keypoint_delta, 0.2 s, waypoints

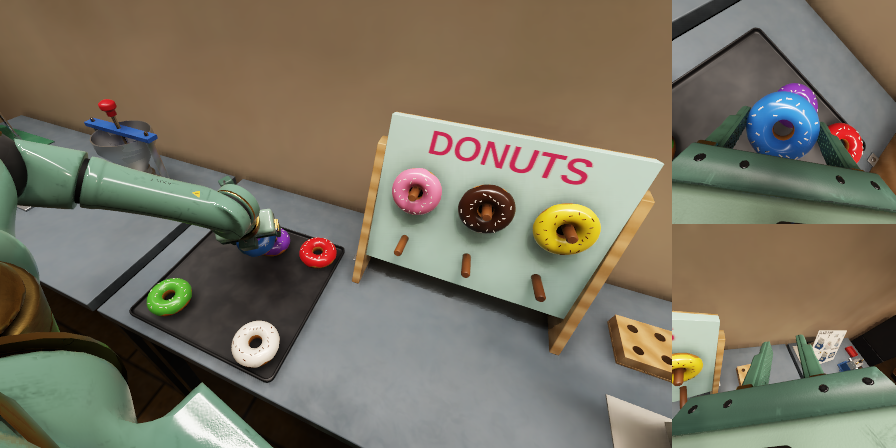R 444 131 237, 83 35 43, 54 -68 -50, 34. L -184 522 506, -5 83 55, 98 -6 18, 90. Base. Head 35 44. Camera 614, 0 69 72, 100 0 0

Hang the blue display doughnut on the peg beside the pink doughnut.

R500500500 L536505470503480514516478539 E499500
